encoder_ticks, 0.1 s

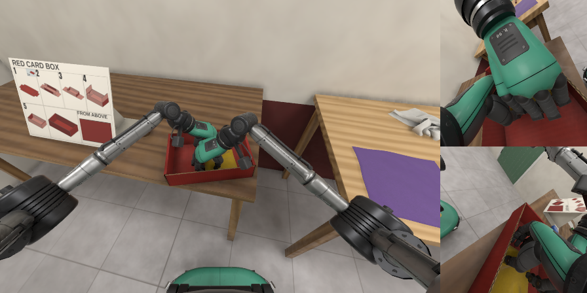R joints 43 17 -46 94 62 -78 -52, 452 39 831, 12 0 -99, -14 99 -1, 31, tips 15 23 124, 21 70 126, 4 67 125, -13 68 122, -28 70 110. L joints 53 29 -52 84 73 -67 -41, 532 44 832, 5 1 -100, -22 98 0, 31, tips 15 -23 124, 21 -70 125, 4 -68 125, -13 -68 122, -28 -70 110. Torso joints 256. Base. Head 0 42. Camera 132 0 1306, 66 0 -75, 0 -100 0
2534,2246,1521,3117,2754,1159,1459,31,15,23,124,21,70,126,4,67,125,-13,68,122,-28,70,110,2648,2375,1461,3008,2876,1290,1578,31,15,-23,124,21,-70,125,4,-68,125,-13,-68,122,-28,-70,110,256,0,0,2048,2047,2526

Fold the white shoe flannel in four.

2534,2246,1521,3116,2754,1159,1459,35,15,22,124,21,72,125,4,72,125,-13,72,121,-27,74,109,2648,2375,1461,3008,2876,1290,1578,35,15,-22,124,21,-72,125,4,-72,125,-12,-72,121,-28,-74,109,256,0,0,2048,2046,2526
